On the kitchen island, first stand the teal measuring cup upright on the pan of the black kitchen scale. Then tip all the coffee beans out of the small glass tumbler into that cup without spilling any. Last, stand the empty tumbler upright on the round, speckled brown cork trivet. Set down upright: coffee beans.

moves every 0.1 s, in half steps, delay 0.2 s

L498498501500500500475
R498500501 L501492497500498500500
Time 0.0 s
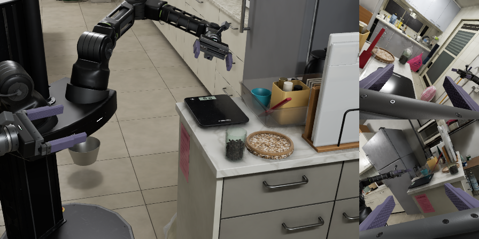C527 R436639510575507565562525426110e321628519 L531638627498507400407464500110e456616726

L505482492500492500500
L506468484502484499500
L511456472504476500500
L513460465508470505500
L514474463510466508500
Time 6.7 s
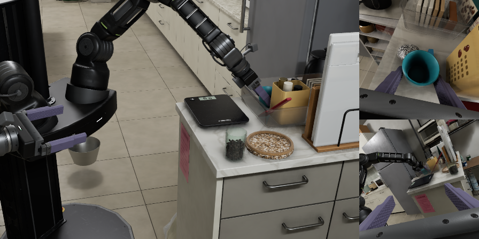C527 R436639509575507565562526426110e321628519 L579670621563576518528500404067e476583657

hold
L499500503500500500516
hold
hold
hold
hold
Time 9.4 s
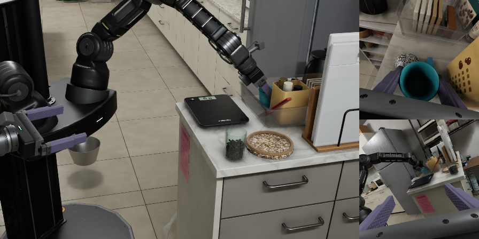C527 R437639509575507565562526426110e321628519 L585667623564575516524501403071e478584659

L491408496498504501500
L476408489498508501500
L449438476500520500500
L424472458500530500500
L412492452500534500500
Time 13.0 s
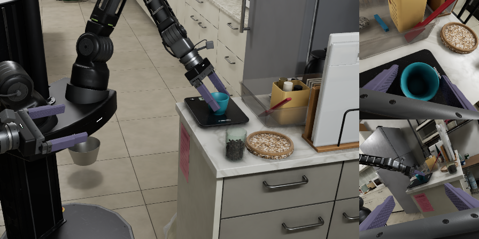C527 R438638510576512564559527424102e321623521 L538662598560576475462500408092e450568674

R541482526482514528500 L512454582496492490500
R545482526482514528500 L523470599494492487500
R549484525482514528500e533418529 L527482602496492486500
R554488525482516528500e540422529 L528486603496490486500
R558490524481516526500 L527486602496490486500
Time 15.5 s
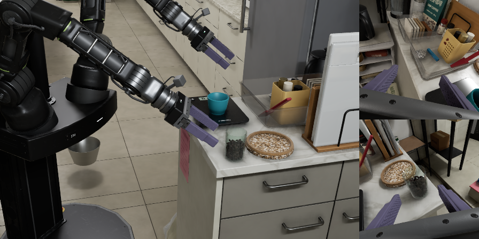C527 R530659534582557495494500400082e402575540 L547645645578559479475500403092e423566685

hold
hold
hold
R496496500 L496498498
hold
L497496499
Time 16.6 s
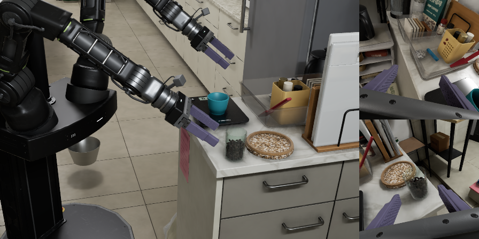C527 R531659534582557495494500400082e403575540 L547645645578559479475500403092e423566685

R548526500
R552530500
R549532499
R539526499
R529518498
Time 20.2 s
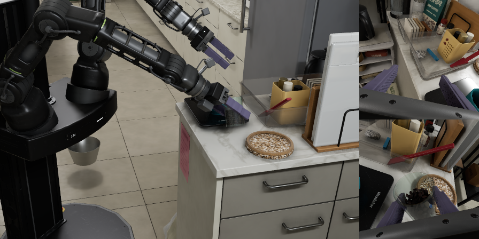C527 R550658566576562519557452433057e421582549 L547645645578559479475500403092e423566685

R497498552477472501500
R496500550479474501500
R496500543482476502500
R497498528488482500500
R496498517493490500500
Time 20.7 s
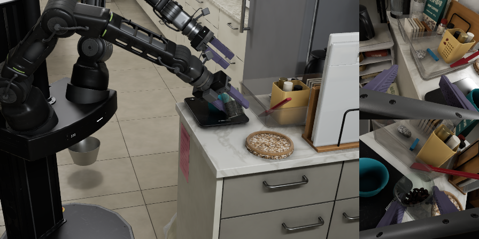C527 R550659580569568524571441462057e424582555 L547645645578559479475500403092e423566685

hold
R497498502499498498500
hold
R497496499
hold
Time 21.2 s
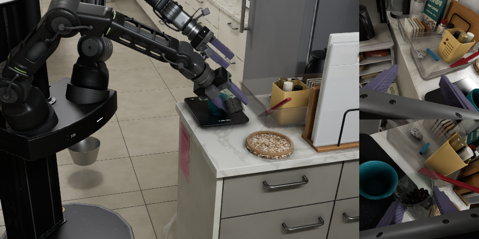C527 R550659583568569526574439471057e425583555 L547645645578559479475500403092e423566685

L497498499
hold
R497498499
Re501496521
Re502492532
hold
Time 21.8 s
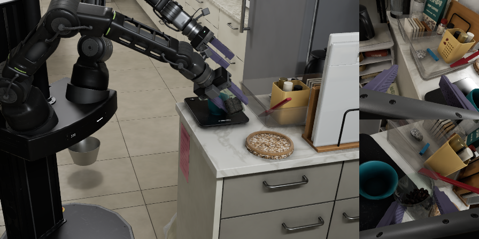C527 R550659583568569526574439471057e425582557 L547645645578559479475500403092e423567685

Re502494525
R498496497496502498500
R497494499492500495500
R497494499486500492500
R497492499478500488500
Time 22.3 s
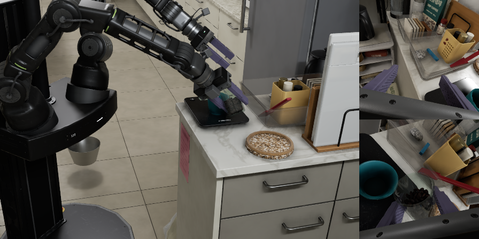C527 R550659583568569524573437472057e424580563 L547645645578559479475500403092e423566685

R496490500471500485500
R496488500468502483500
R497486502468502483500
R497486502468500483500
R497486499468500483500
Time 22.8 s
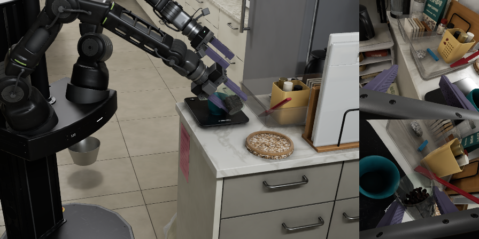C527 R549657584577563509564424489057e420577576 L547645645578559479475500403092e423566685

R496484500467500481500
R495484503468502480500
R495484503469502482500
R497484502470500483500
R496484500471500485500
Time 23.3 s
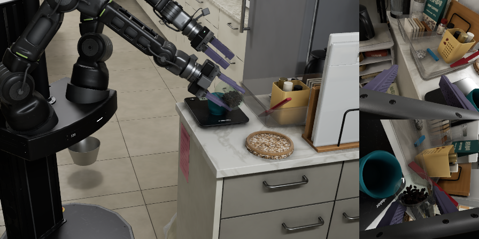C527 R549654585587549491549414514057e416578597 L547645645578559479475500403092e423566685

R494486502474502486500
R495486503478502488500
R495488503481500489500
R495490503485500491500
R495492503486500492500
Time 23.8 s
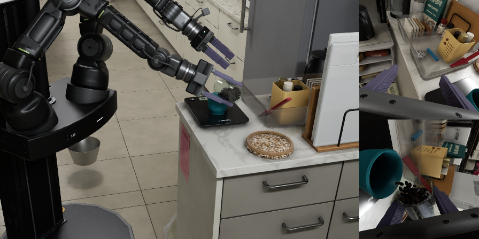C527 R549650586592533481538414535057e413585613 L547645645578559479475500403092e423566685

R495490503486500492500
R495492503485500491500
R495490503486500490500
R495492503487502491500
R495490503486502492500
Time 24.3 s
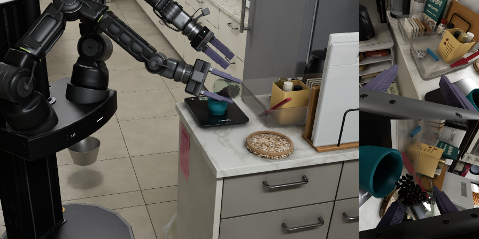C527 R548648587595523478531418548057e412592622 L547645645578559479475500403092e423566685

R495490503485500491500
R495490503485500491500
R493492504486500492500
R493492504487500491500e492538529
R495492503487500491500
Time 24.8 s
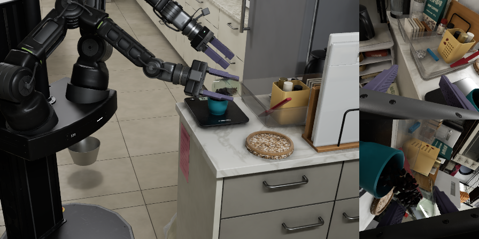C527 R547646588596512475525423559057e410601631 L547645645578559479475500403092e423566685

R494492506486500492500
R493492504486500492500
R495494503491500494500
R497496502495500496500
hold
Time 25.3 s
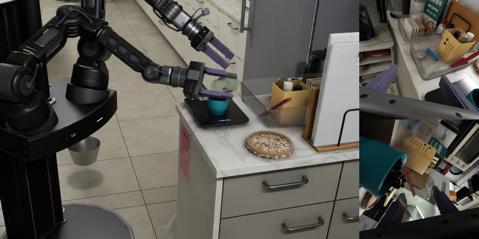C527 R546645589597502474520429568057e408610636 L547645645578559479475500403092e423566685

hold
hold
hold
hold
R498498497
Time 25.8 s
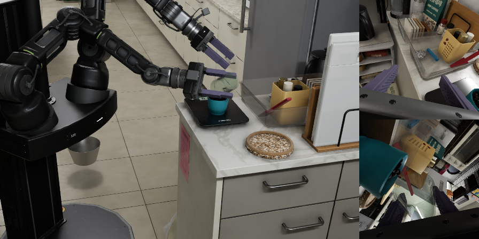C527 R546644590597500474519430569057e408611637 L547645645578559479475500403092e423566685

hold
hold
hold
R498496497504500500500
R500494493510502501500
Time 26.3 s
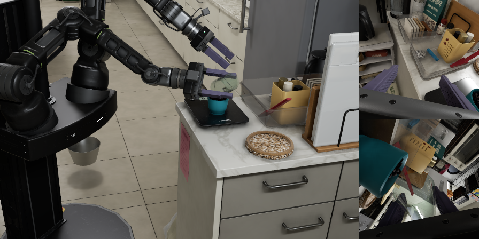C527 R546644589597500474519430569057e409611637 L547645645578559479475500403092e423566685

R505490485518504503500
R507486481525506503500
R511490476531506504500
R513494475534506502500
R514500474534508502500
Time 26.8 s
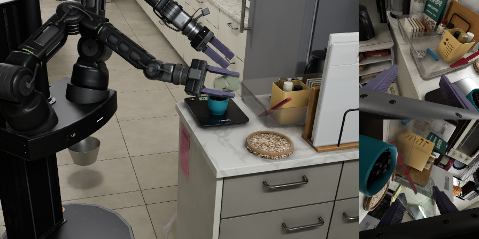C527 R548642585595508471523418553057e411602631 L547645645578559479475500403092e423566685

R514504474535508503500
R514508474535506503500
R516508473535506503500
R517508475535506503500
R515508476535508503500
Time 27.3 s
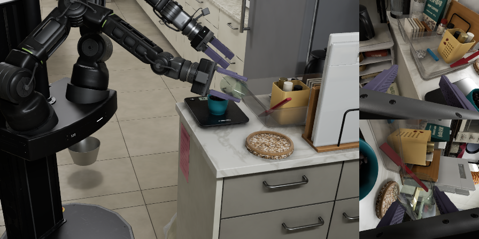C527 R554644578593521469528406521057e417594620 L547645645578559479475500403092e423566685

R514508477537508502500
R515508479535506503500
R515506476534506502500
R515506476534506502500
R517506478535506503500
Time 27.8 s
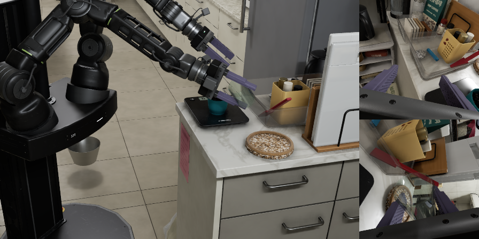C527 R559647572590534472532406486057e422588607 L547645645578559479475500403092e423566685

R515508479535508503500
R515508479535508503500
R517506478535506503500
R517506478537506502500
R514506477536508501500
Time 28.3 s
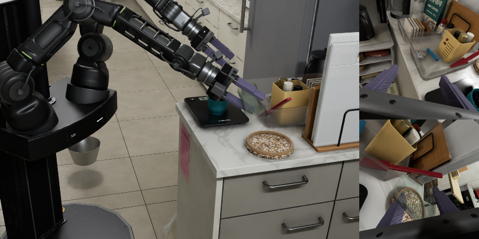C527 R564650566586546479533418453057e428587594 L547645645578559479475500403092e423566685

R515506479534508502500
R517506478535506503500
R515506479535506503500
R514504477534506502500
R516506480534506502500
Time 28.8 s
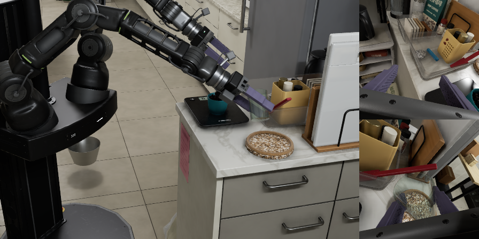C527 R569653560584554491530440426057e433589582 L547645645578559479475500403092e423566685

R517506478535508503500e521522458
R517504478535508503500e521524458
R515504479534508502500e520528461
R514510481536506501500e520532464
R512516485536506501500e520534464
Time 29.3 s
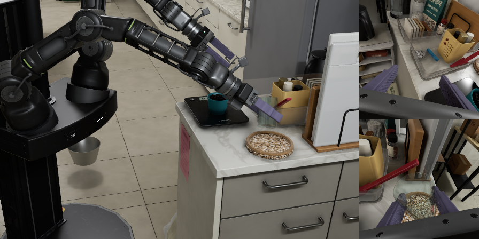C527 R575655554582558504525470408057e439595571 L547645645578559479475500403092e423566685

R509522487532506501500e516530466
R505530492528506503500
R501524497520504502500
R497518499512504500500
R497506499506502498500
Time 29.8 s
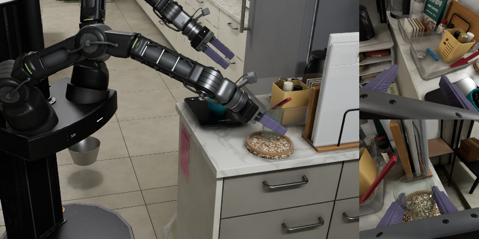C527 R578662551581557516521497402057e443603563 L547645645578559479475500403092e423566685

hold
hold
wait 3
R496496500
hold
hold
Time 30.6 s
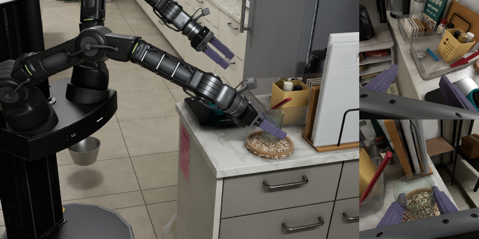C527 R578663551581556516520500402057e443603563 L547645645578559479475500403092e423566685

hold
R497506499
R497516499
R497520499
R496520498500500500527
hold
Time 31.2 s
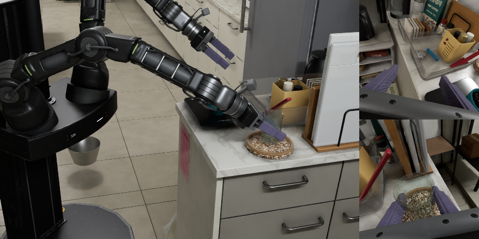C527 R578666552581556516520500402057e444604562 L547645645578559479475500403092e423566685

R497502499
hold
hold
hold
hold
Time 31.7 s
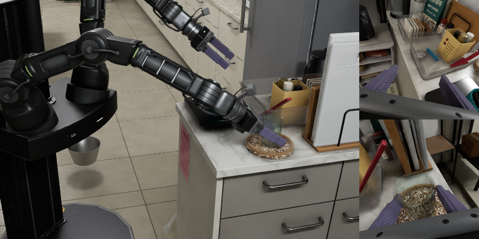C527 R578668551581556516520500402084e444605562 L547645645578559479475500403092e423566685

hold
R489492498
R478484495
R462472493
R446462489
R432452486
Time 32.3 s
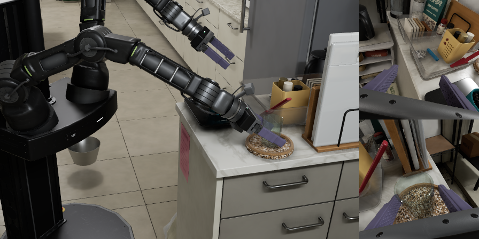C527 R575666551581556516520500402084e440599560 L547645645578559479475500403092e423566685

R425450486
R429452489
R439458489
R458472489
R474484493
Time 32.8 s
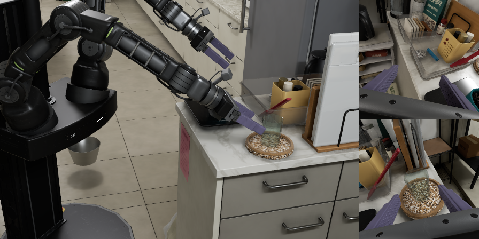C527 R557653548581556516520500402084e424582557 L547645645578559479475500403092e423566685

R487492499
hold
hold
R497498499
hold
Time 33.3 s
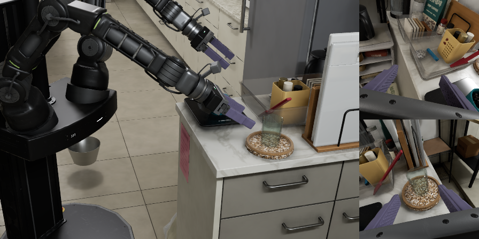C527 R552651547581556516520500402084e421580556 L547645645578559479475500403092e423566685

hold
hold
hold
hold
hold
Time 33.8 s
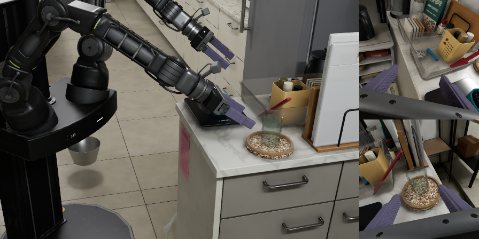C527 R552650546581556516520500402084e421580556 L547645645578559479475500403092e423566685

hold
